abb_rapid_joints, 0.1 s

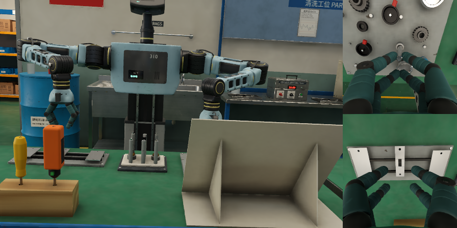R joints 108 76 -114 124 90 -82 -42, 388 -292 126, 0 0 -100, 0 100 0, 39, tips 18 -28 131, 19 27 131, -19 27 131, -19 -27 131. L joints 76 72 -90 123 -101 81 -36, 387 267 71, 0 0 -100, 3 -100 0, 5, tips 18 10 131, 19 -11 131, -19 -6 130, -19 6 130. Torso joints 741. Base. Camera 1563 62 415, -98 4 -19, 4 100 5
T_ROB_R: MoveAbsJ [108.1,75.9,-113.7,124.2,90.2,-82.4,-42.4], vmax, fine, tool0;
T_ROB_R: g_MoveTo 38.7;
T_ROB_R: Set_thumb [18.5,-27.6,130.7];
T_ROB_R: Set_index [18.6,27.3,130.8];
T_ROB_R: Set_middle [-18.6,27.1,130.7];
T_ROB_R: Set_ring [-18.6,-27.0,130.6];
T_ROB_L: MoveAbsJ [76.1,71.7,-89.8,123.4,-101.1,81.5,-35.9], vmax, fine, tool0;
T_ROB_L: g_MoveTo 5.0;
T_ROB_L: Set_thumb [18.5,9.7,131.1];
T_ROB_L: Set_index [18.6,-11.5,131.5];
T_ROB_L: Set_middle [-18.6,-6.0,129.8];
T_ROB_L: Set_ring [-18.6,6.0,129.8];
Set_torso [740.6];
Set_base [0.0,0.0,0.0];

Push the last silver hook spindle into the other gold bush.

T_ROB_R: g_MoveTo 39.2;
T_ROB_R: Set_thumb [18.5,-28.0,130.6];
T_ROB_R: Set_index [18.6,28.0,130.6];
T_ROB_R: Set_middle [-18.6,27.8,130.6];
T_ROB_L: MoveAbsJ [77.9,72.4,-87.9,124.4,-98.4,84.3,-36.0], vmax, fine, tool0;
T_ROB_L: g_MoveTo 0.0;
T_ROB_L: Set_thumb [18.5,3.0,128.6];
T_ROB_L: Set_index [18.6,0.4,126.3];
T_ROB_L: Set_middle [-18.6,1.0,126.4];
T_ROB_L: Set_ring [-18.6,-1.0,126.4];
Set_base [-0.1,-0.1,0.0];
